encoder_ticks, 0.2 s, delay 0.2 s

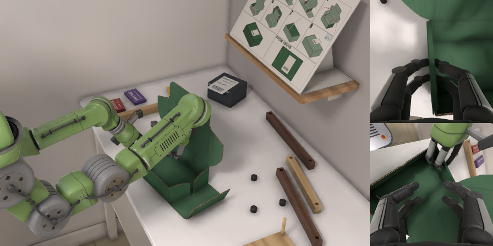R joints -6 26 50 35 80 -129 2, 625 -4 136, 1 55 -84, 49 73 48, 47, tips 18 -32 147, 18 31 147, -18 31 147, -18 -31 147. L joints -10 -29 84 48 20 -80 120, 602 116 47, 58 -5 -82, -6 -100 3, 3, tips 19 9 144, 18 -10 144, -18 -8 144, -18 11 142. Torso joints 699. Base. Camera -39 -1045 1125, 46 66 -59, 82 -57 0
1980,2338,2612,2450,2962,577,2070,47,18,-32,147,18,31,147,-18,31,147,-18,-31,147,1932,1718,3000,2596,2272,1140,3419,3,19,9,144,18,-10,144,-18,-8,144,-18,11,142,699,0,0,2048

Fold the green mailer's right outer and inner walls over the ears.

2091,2288,2758,2316,2983,494,2487,48,18,-32,146,18,32,147,-18,31,147,-18,-32,147,1924,1724,2991,2590,2254,1143,3421,0,19,-17,127,18,27,119,-18,27,119,-18,-19,124,703,0,0,2048
